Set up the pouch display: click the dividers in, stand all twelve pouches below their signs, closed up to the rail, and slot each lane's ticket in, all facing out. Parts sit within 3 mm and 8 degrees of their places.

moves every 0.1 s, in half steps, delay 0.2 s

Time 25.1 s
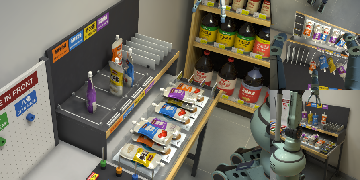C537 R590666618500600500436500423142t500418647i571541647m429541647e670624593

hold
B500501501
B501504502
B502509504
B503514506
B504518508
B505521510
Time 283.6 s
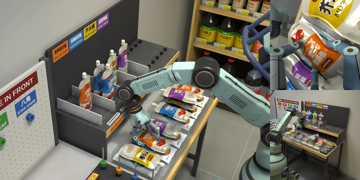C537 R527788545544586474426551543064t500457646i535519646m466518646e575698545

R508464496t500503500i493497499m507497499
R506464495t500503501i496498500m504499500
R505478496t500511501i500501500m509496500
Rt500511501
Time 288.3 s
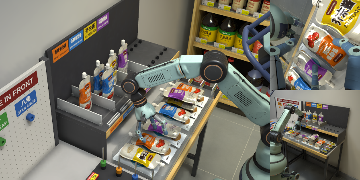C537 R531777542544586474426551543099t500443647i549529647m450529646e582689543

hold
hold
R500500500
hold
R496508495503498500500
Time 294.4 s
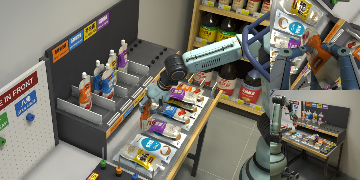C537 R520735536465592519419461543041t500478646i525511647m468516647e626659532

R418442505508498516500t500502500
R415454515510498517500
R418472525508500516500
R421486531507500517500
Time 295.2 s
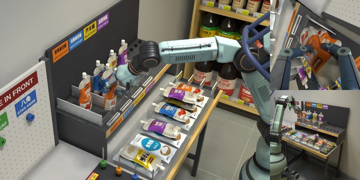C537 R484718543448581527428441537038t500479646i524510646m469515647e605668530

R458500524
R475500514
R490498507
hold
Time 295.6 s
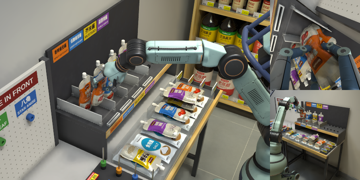C537 R473719549446579528430439537038t500479646i523510646m469515647e593675531

R501498498
hold
hold
hold
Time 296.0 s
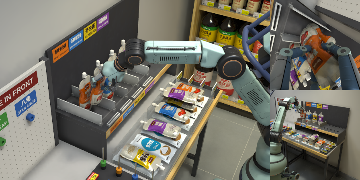C537 R472719550446579528430439537038t500479646i523510646m469515647e592676531

hold
hold
hold
hold
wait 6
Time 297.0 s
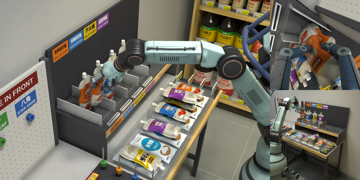C537 R472719550446579528430439537037t500479646i523510646m470515647e592676531

hold
R497504500500498500500
R493510503500494500500
R492520504500492500500
R493530503502492501500
R496538502502492501500
R497542500
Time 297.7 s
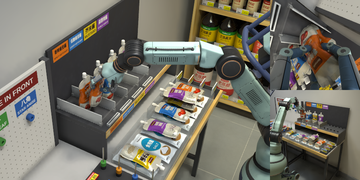C537 R470722550445579526428439534037t500479646i523510646m470515647e591677532

R499540502
R500536500
R502526501
R501520498
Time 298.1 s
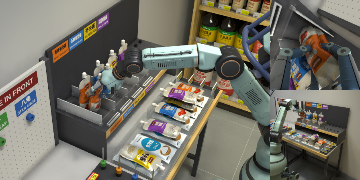C537 R469731550444579525428439531037t500479646i523510646m470515647e591677532

R501514498
R500510500
R502506501t500499500i495500499
R503504500t500493501i501503500m504500500
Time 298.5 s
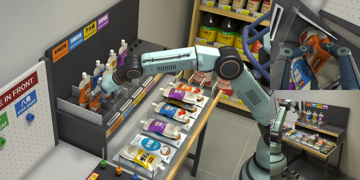C537 R469736550444579525428438531037t500479646i523510646m470515646e591678533

R504502498t500489501i504505500m502501500
R502504497t500489501i505506500
R501504498t500491501i505506500m500502500
R503504500t500495500
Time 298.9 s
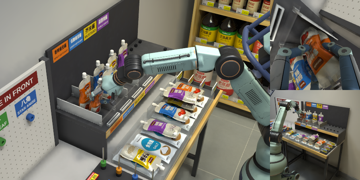C537 R470737550444579525428438531044t500473646i527513647m470516647e591677533

Rt500498500i502503500
Ri501502499
Ri500501499m501499499
Ri499500499
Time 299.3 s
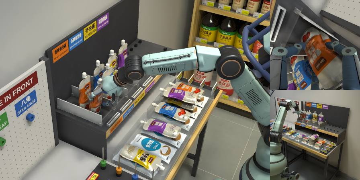C537 R470737550444579525428438531056t500465647i532519647m469519647e591677533

Ri498499500m502498499
hold
Ri498499500m502498500
Ri498499500
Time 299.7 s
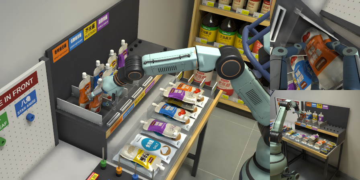C537 R470737550444579525428438531056t500465647i532519646m469519646e591677533

Ri498499500m502498500
Ri498499500
Ri498499500m503498500
Ri498499500
hold
Ri498499500
hold
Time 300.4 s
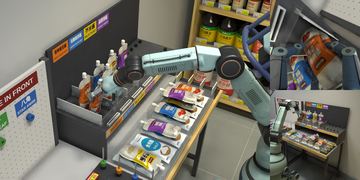C537 R470737550444579525428438531054t500465647i531518646m470517647e591677533

Rt500496500i502501500m498502499
R497500500i503502500
R493500503t500494500i506504500m495504499
R493500503i506504500m495503500
R495502504t500495500i507505500m493504500
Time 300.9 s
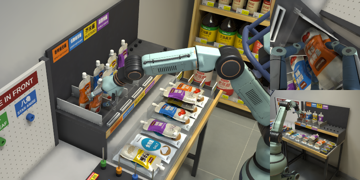C537 R470737550444579525428438531060t500462647i533519647m467519646e591677533

R496502505i506504500
Rt500495500m494504500
Rt500496500i502501500m497502500
R502502501t500494500i503501500m496502500
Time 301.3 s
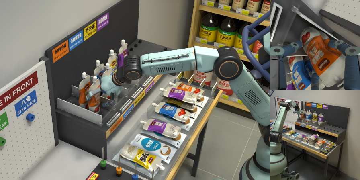C537 R469737551444579525428438531075t500456647i540523647m460523646e590678533

R504502501t500496500m498501500
Rt500495500i504502500m497502500
R503502500
R502504501t500495500i505503500m496502500
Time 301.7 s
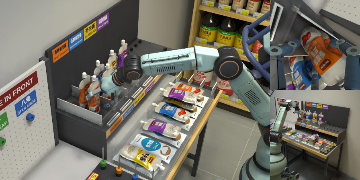C537 R469738551444579525428438531083t500450647i543525647m457525646e590678533

R503502502
R504502501t500496500i504502500m496502500
Ri502501500
R506500499497500498500
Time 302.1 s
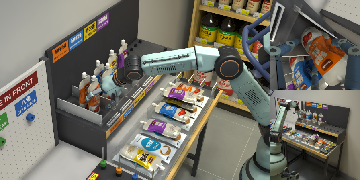C537 R470738551444579525428438531093t500445647i547527647m453527646e591678533

R512498497496500492500
R521494491494500488500
R531488485495500486500
R534484483495500486500
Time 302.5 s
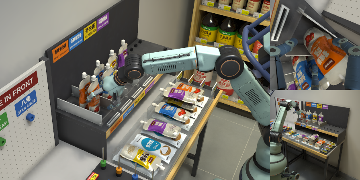C537 R472738551447581523425442532097t500444647i549528647m451528646e591677533

R533484485495500489500
R525486489497500493500
hold
R502500497498500499500
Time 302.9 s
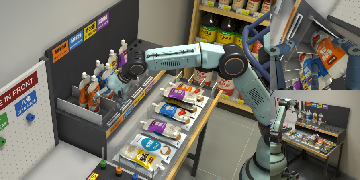C537 R479735548453586520421449534097t500444647i549528647m451528646e594675533

hold
R499500502
hold
hold
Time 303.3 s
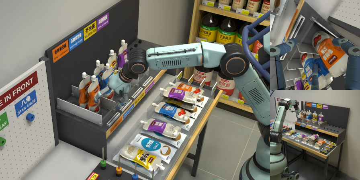C537 R480735547454587520420450534097t500444647i549528647m451528646e595674533

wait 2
R489504505502500504500
R475510511505502511500
R467512515505502514500
R467512515506502512500
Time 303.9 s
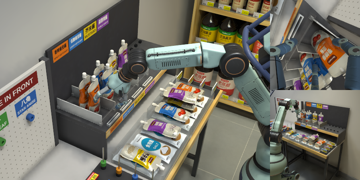C537 R478735548452585521422448534097t500444647i549528647m451528646e594675533

R469510515506502512500
R475510511505500511500t500501500i499500500m501499500
R485504507t500505500i494497500m506496500
R495500504i496498500m505497500
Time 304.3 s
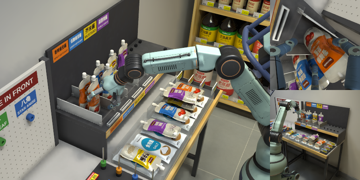C537 R471738551445580525427440533097t500444647i549528647m451528646e591677533

R498498503i497498500
R497498500t500503500i496498500m504498500
R497498500t500504500
Rt500502500i496498500m504498500
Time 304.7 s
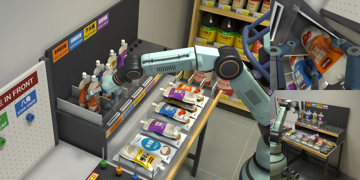C537 R470738552444579525428439533087t500448647i545526647m456525646e590678533

R499498502t500507499i492495499m509495499
R499498502t500505500i496497500m504498500
R496498502t500505500i497498500m503498500
Ri497499500m503499500
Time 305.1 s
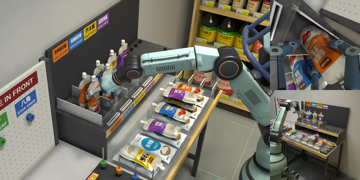C537 R469737552444579525428439533077t500452647i540523647m460523646e590678533

R497498500t500505499i492496499m508495499
R499496502t500505500i496498500m504498500
Rt500505500i496498500m504498500
R497498500t500504501i496498501m504499501
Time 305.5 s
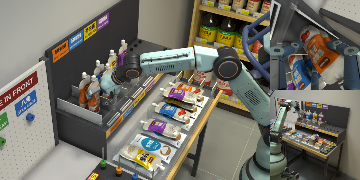C537 R469737552444579525428439533064t500459646i535520646m465519646e589679533

R497498500t500504500i496498500
R497498500t500504500i495498500m505498500
R499498502t500502499i497499499m503499499
Rt500505499i492496498m508497498
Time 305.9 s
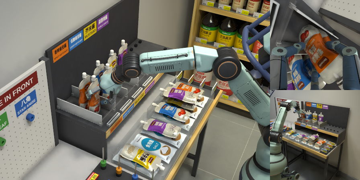C537 R468736552444579525428439533059t500464647i534518647m466518647e589679533

Rt500501500i495499499m505499499
Rt500503500i494498499m506498499
Rt500499501i499501500m501501500
Rt500503500i493498499m507498499
R500498500t500499500i499501500m501501500
R500494500t500504499i493498498m507497498
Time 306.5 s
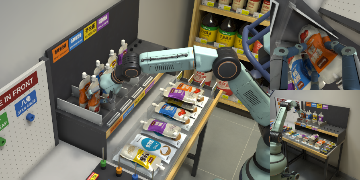C537 R468736553444579525428439533054t500468646i532517647m468517647e589679533

R500488500500502500500t500498500i497500500m504500500
R501484498i496500500
R500482497500504500500i496501500m505501500
R500482497502506501500
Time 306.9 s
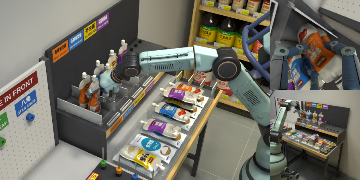C537 R468735553444579525428439533051t500469646i531516647m469516647e589679533

R501484496502506501500i496501500
R501488496500504500500m504500499
R500492497500504500500
hold
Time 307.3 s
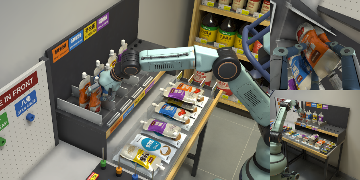C537 R468731552445579528430438535050t500467646i529517647m471516647e589679532

hold
Rm501500500
Rm500501500
hold
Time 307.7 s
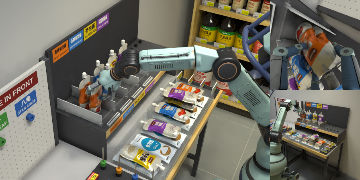C537 R468731552445579529430438536048t500467646i527517647m473516646e588680532

Ri500499499m499500500
Ri501499499
hold
hold
Ri501500500
Rm499500500
hold
Ri501500501
hold
Ri500500501
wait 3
Rm501500501
hold
Ri499500499
hold
Rm501500499
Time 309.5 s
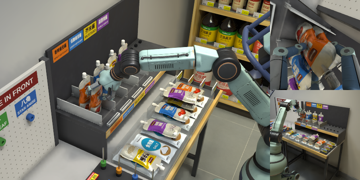C537 R468731552445579529430438536050t500467646i528517646m471517647e588680532

Ri499499500
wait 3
Rt500496500i504502500m496502500
R496500502t500494500i507504500m494504500
R496502502t500493500i508505500m493504500
R496504502t500495500m495503500
R496502502t500495500i504502500m496502500
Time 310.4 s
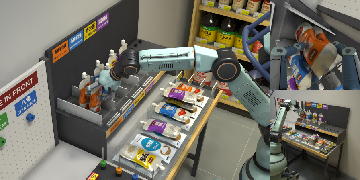C537 R467731552445579529430438536059t500463646i532519647m467519647e588680532

R496502502t500494500i504502500m495502500
R497506500
R501508498t500495500i505503500m495503500
R504510498t500496500
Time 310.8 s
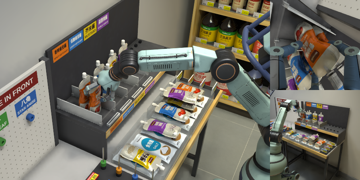C537 R467732552446579529430438537072t500456646i538522647m462522647e587681532

R504510498t500495500i505503500m496503500
R501512498t500496500i504502500m497502500
R501510498t500495500i505503500m495503500
R501510498t500496500
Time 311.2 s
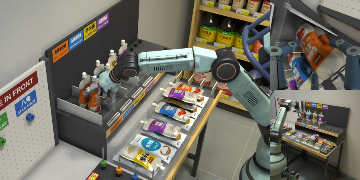C537 R467734552445579529430438536083t500451646i543525647m457525647e588680532

R503510500t500495500i505503500m495503500
R503512500t500496500
R503512500t500496500i504502500m496502500
R501510498t500497500
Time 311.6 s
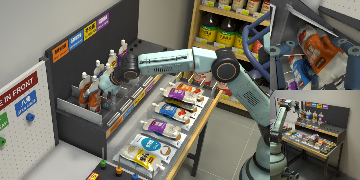C537 R468736552445579529430438536094t500445646i548528647m452528647e588680532

R504510498
R513506492498500496500
R521500488496500492500
R525494486494500491500
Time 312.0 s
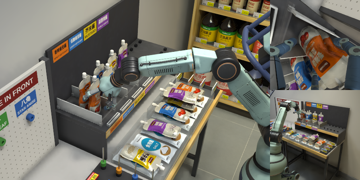C537 R468739551446579529430439536100t500442646i550529647m450529647e588680532

R528492485493500490500
R529480484494500491500
R532468483497500490500
R528466485496500492500
